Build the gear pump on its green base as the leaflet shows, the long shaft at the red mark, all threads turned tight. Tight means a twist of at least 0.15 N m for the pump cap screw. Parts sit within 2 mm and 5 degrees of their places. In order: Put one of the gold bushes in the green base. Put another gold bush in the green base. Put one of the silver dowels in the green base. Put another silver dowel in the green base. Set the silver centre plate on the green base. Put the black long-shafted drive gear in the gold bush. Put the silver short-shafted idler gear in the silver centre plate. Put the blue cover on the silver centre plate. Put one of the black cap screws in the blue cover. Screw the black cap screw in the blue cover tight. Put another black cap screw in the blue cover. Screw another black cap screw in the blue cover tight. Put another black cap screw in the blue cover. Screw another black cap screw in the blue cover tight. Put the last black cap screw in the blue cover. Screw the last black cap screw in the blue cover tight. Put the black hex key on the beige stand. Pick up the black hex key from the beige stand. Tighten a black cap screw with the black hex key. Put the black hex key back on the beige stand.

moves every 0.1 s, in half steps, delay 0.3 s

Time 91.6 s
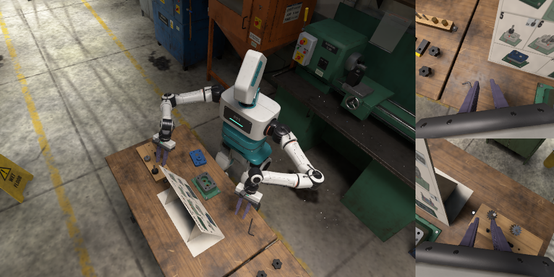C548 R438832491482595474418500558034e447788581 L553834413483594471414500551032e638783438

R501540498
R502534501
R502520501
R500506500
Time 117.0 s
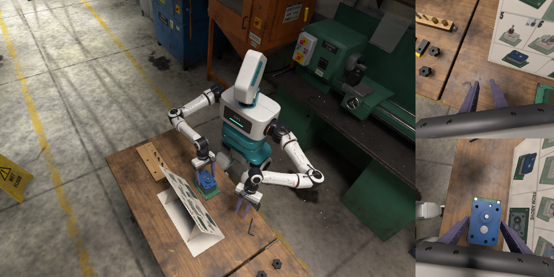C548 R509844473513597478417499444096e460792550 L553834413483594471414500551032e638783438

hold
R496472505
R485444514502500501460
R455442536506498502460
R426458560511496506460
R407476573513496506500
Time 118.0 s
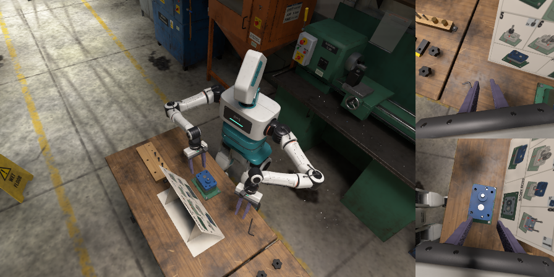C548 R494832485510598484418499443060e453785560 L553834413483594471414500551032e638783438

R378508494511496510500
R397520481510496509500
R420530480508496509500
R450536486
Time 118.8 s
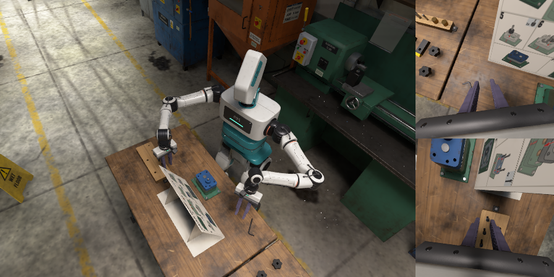C548 R450838492502600500422501438030e451783566 L553834413483594471414500551032e638783438

hold
hold
hold
R500506500
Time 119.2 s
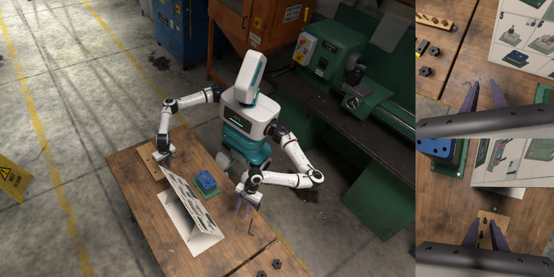C548 R448845491500600500422500437030e451786566 L553834413483594471414500551032e638783438

R501510498500500500470
hold
hold
hold
hold
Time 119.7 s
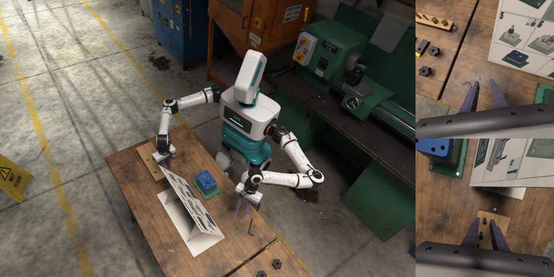C548 R448846491500600500422500437030e451786566 L553834413483594471414500551032e638783438

hold
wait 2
R500472500
R502442501
R511418497500492500500
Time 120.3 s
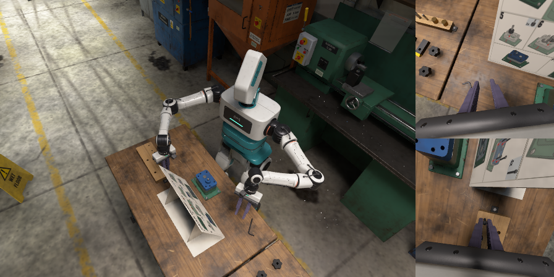C548 R448846491500600500422500437012e451786565 L553834413483594471414500551032e638783438

R523408495502478501500
R542410488502458501500e511440478
R561420482500440500500e515428480
R580436475500422500500e522438471
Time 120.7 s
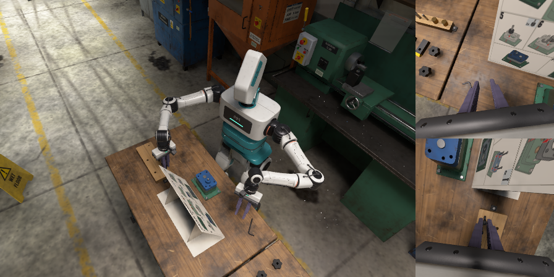C548 R449835490500600499424500435012e451781565 L553834413483594471414500551032e638783438

R591450471500410500500e527450462
R598466469502404501500e533460458
R600476470500400500500
R600482470501398498500e538476455
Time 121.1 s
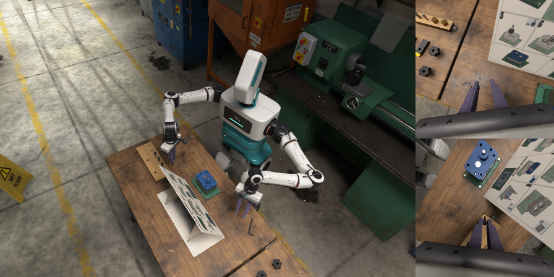C548 R462817486500600500460500408012e454767559 L553834413483594471414500551032e638783438

R601486468501398498500e543474453
R603492468500398500500
R603500468500398500500
R601514468500398500500
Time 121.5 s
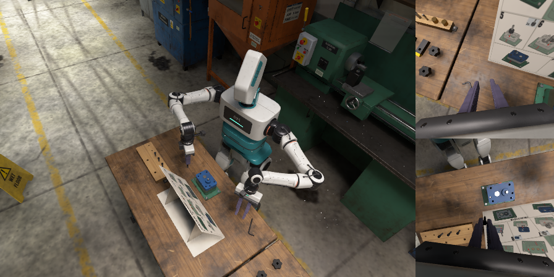C548 R484811480500600500535500406012e462760549 L553834413483594471414500551032e638783438

R596530470501402498500
R580552475501420498500
R558568483498442499500
R530562491498468499500
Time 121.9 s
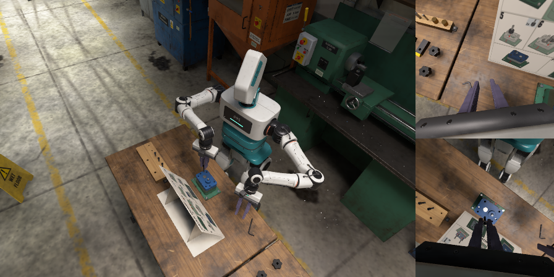C548 R507811472499600500591501460012e474759537 L553834413483594471414500551032e638783438

R509544497
R503522499
R500506500500500500500
hold
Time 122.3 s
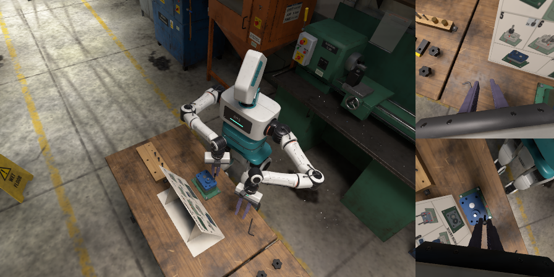C548 R521824468499600500600501505012e480766530 L553834413483594471414500551032e638783438

hold
R498500499500490500500
R497502501500470500500
R497504501500466500500
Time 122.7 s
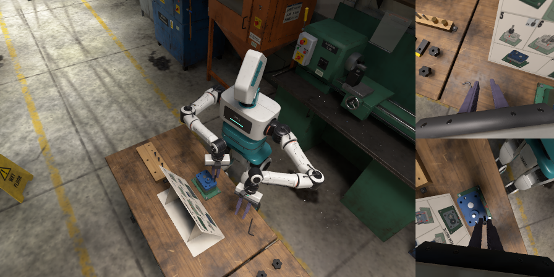C548 R521827468500600500600500505012e480768530 L553834413483594471414500551032e638783438

R498506499500478500500
R498508499500490500500
R500512500
R500512500
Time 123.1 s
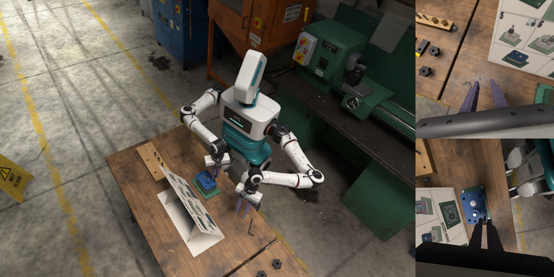C548 R521828468500600500597500524012e479769530 L553834413483594471414500551032e638783438

R500510500
R500510500
R500510500
R500510500
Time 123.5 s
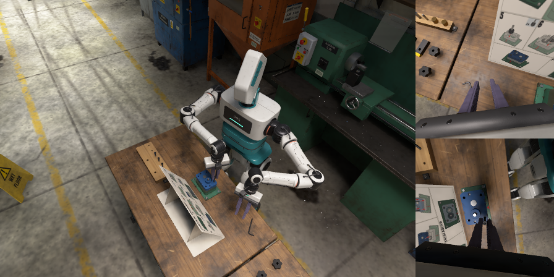C548 R520830468500600500596500527012e479770530 L553834413483594471414500551032e638783438

R500512500
R500512500
R500512500
R500510500
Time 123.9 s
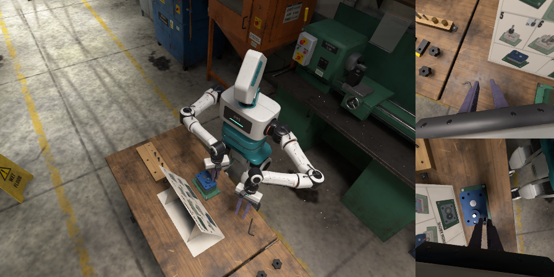C548 R520832468500600500596500526012e479771530 L553834413483594471414500551032e638783438

R500510500
R500510500
R500512500
R500512500
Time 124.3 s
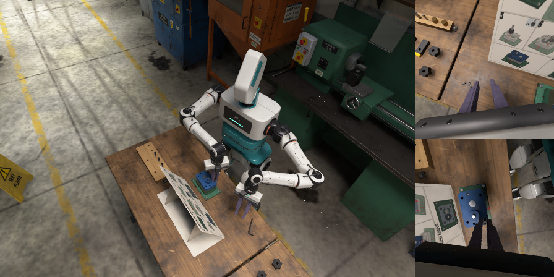C548 R520835468500600500596500526012e479772530 L553834413483594471414500551032e638783438

R500510500
R500510500
R500510500
R500508500
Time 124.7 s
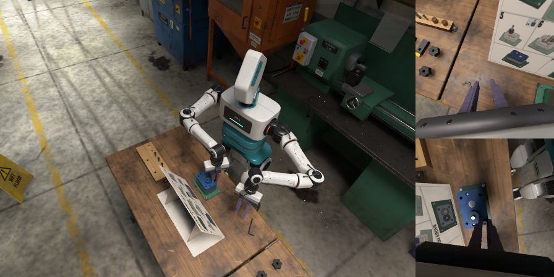C548 R520838468500600500596500526012e478774530 L553834413483594471414500551032e638783438

hold
hold
R500502500500548500504
R500502500500598500500
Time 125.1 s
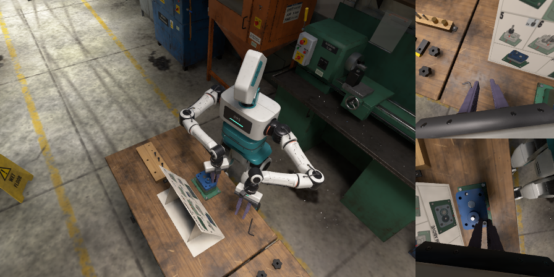C548 R520839468500600500596500526012e478775530 L553834413483594471414500551032e638783438

R500502500500616500500
R500502500500616500500
R500502500500616500500
R500502500500616500500
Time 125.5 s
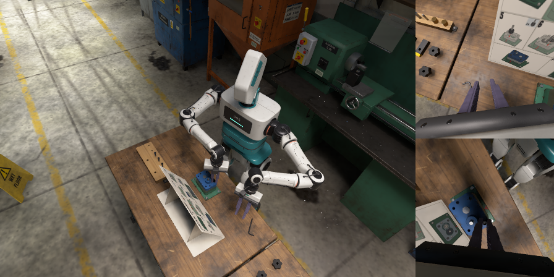C548 R520839468500600500598500479012e478774530 L553834413483594471414500551032e638783438

R500502500500616500500
R500502500500616500500
R500502500498616499500
R500502500498616499500
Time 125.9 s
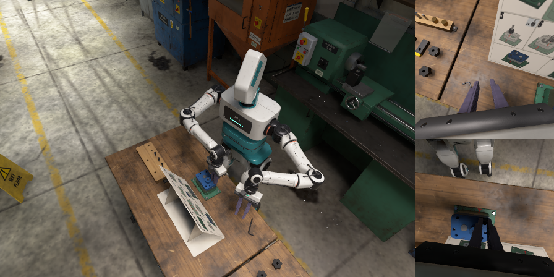C548 R521839468500600500544500410012e479774530 L553834413483594471414500551032e638783438

R500502500500616500500
R499502502500616500500
R499502502500616500500
R499502502500616500500e503490499
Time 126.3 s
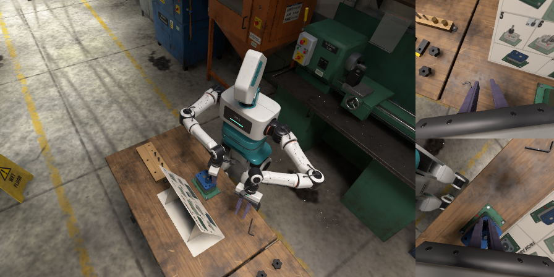C548 R521839468500600500457500410012e478773530 L553834413483594471414500551032e638783438

R499502502500616500500
R499502502500616500500
R499502502500616500500
R499502502500616500500
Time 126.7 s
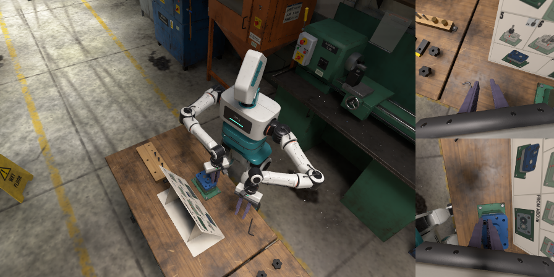C548 R520839468500600500403500477012e479771530 L553834413483594471414500551032e638783438

R499502502500616500500
R499502502500616500510
R501502503501618498503
R501500503501602498500
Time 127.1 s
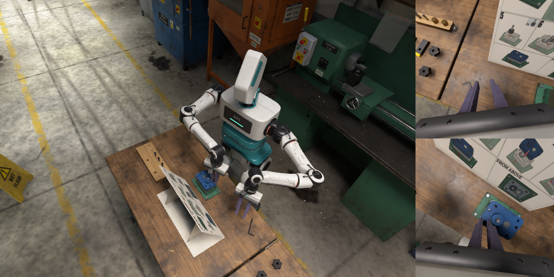C548 R520839468500600499421500561013e479769531 L553834413483594471414500551032e638783438

R502486501502522501500
R502474501502438501500
R500480500500402500500
R500492500500396500505
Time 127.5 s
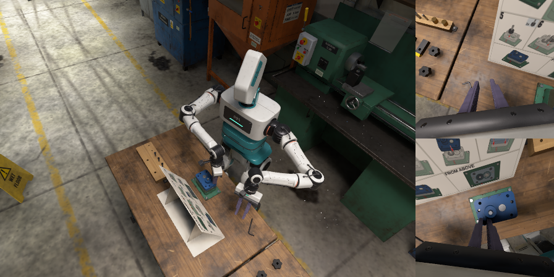C548 R520839468500600500484500599016e479768531 L553834413483594471414500551032e638783438

R500500500500398500500
R500500500500398500500
R500500500500396500500
R500500500500396500500
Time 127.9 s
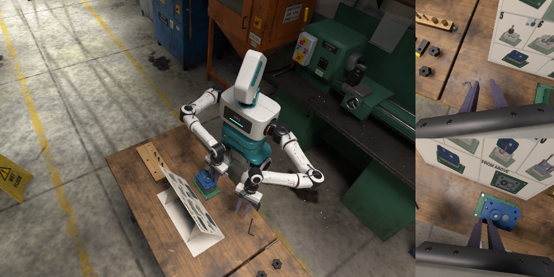C548 R520836468500600500423500563016e479767531 L553834413483594471414500551032e638783438

R500500500500396500500
R500500500500396500500
R500500500500398500500
R500500500500398500500
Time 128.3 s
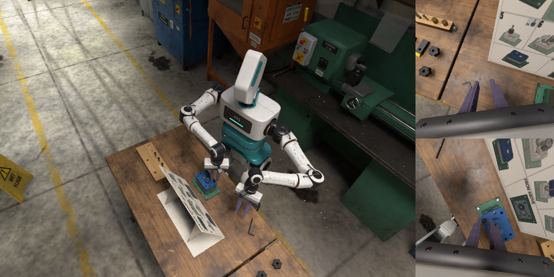C548 R520836468500600500401500488021e479769531 L553834413483594471414500551032e638783438

R500500500500396500500
R500500500500396500500
R500500500502398501500
R500500500502398501500
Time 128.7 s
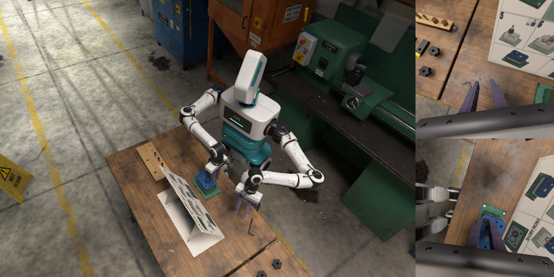C548 R521836468500600500439500421021e478771531 L553834413483594471414500551032e638783438

R501500498500396500500
R500504500500404500500
R500516500500442500500
R500526500500480500487
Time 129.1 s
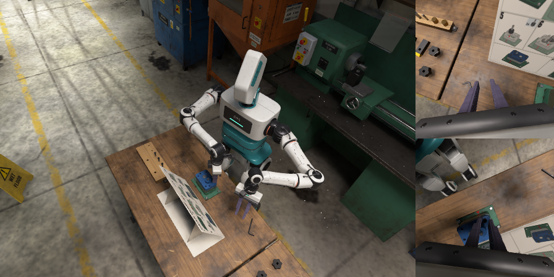C548 R520836468500600500514500401021e479772530 L553834413483594471414500551032e638783438

R500520500
hold
hold
hold
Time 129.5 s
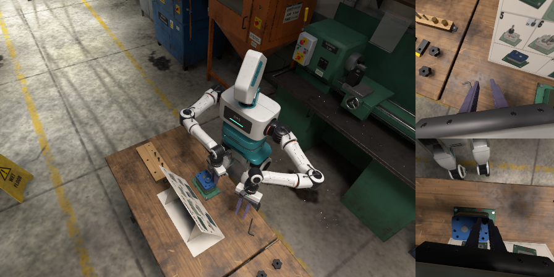C548 R520839468500600500549500413021e478774530 L553834413483594471414500551032e638783438

hold
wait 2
R500500500500548500500
R500500500500594500500
R500500500500608500500
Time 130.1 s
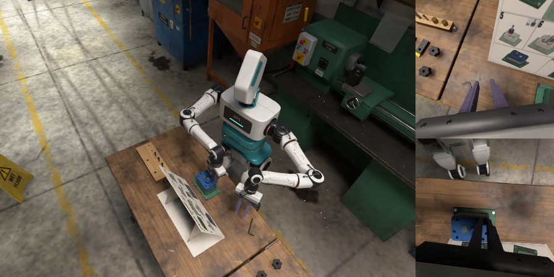C548 R520840468500600500549500413012e478774530 L553834413483594471414500551032e638783438

R500500500500610500500
R500500500500610500500
R500500500500610500500
R500500500500612500500
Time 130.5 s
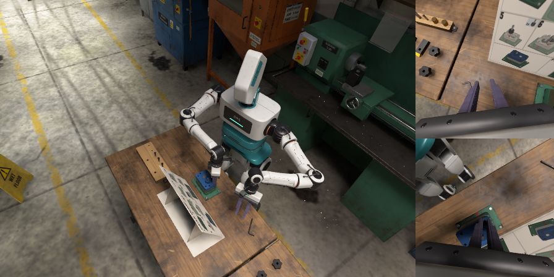C548 R521840468500600500483500401012e479774530 L553834413483594471414500551032e638783438

R500500500500612500500
R499500502500610500500
R499500502500610500500
R499500502500610500500
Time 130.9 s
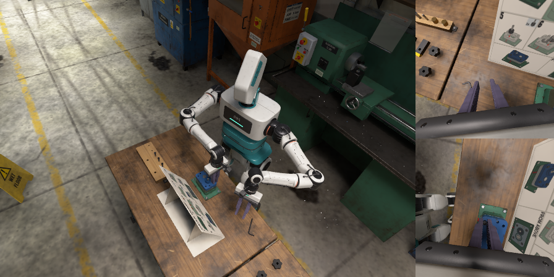C548 R520840468500600500414500448012e479773530 L553834413483594471414500551032e638783438

R500500500500610500500
R500500500500610500500
R500500500500610500500
R500500500500610500500
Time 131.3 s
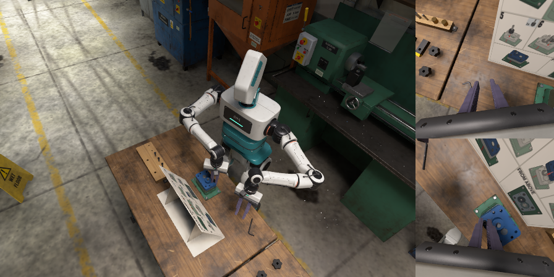C548 R520840468500600500405500530012e478772530 L553834413483594471414500551032e638783438

R500500500500610500500
R500500500500610500500
R500500500500612500510
R500500500500612500504e504484499
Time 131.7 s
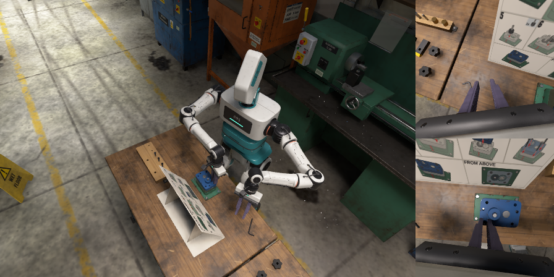C548 R520840468500600500460500592012e479770531 L553834413483594471414500551032e638783438

R500498500500594500500
R500484500500514500500
R500472500500432500500
R499480502500396500500
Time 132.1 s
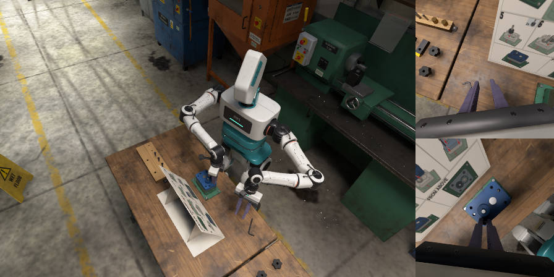C548 R520840468500600500542500591012e479768531 L553834413483594471414500551032e638783438

R500494500500390500505
R500500500502390501500
R500500500500390500500
R500500500500388500500
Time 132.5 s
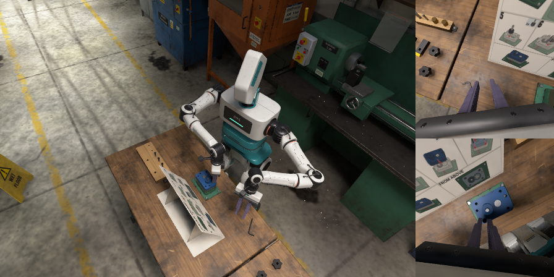C548 R520836468500600500494500600016e479767531 L553834413483594471414500551032e638783438

R500500500500388500500
R500500500500390500500
R500500500500390500500
R500500500500390500500
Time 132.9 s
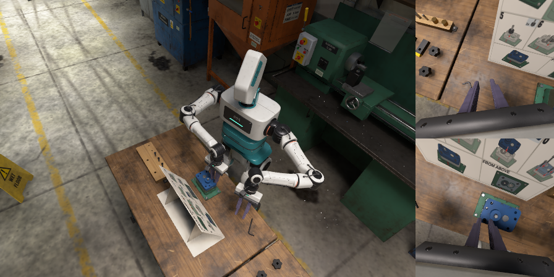C548 R520836468500600500421500561021e479769531 L553834413483594471414500551032e638783438

R500502500500390500500
R500502500500390500500
R500500500500390500500
R500498500500390500500
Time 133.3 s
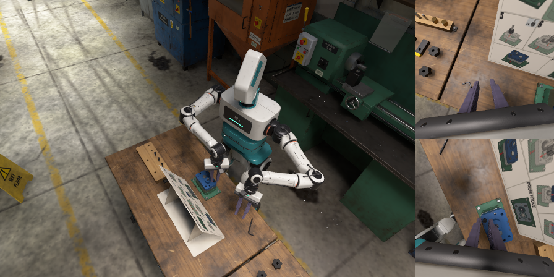C548 R520836468500600500402500481021e479770530 L553834413483594471414500551032e638783438

R500500500500390500500
R500500500500390500500
R500500500500390500500
R500500500500390500500
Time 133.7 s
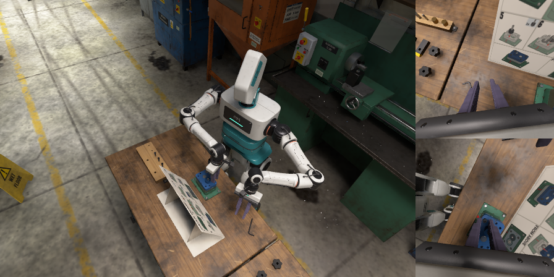C548 R520836468500600500450500413021e479771530 L553834413483594471414500551032e638783438

R500504500502396501500
R500516500502436501500
R500526500500480500487
R500520500
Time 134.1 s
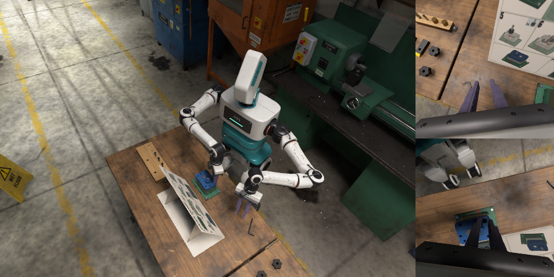C548 R520836468500600500532500405021e478773530 L553834413483594471414500551032e638783438

hold
hold
hold
hold
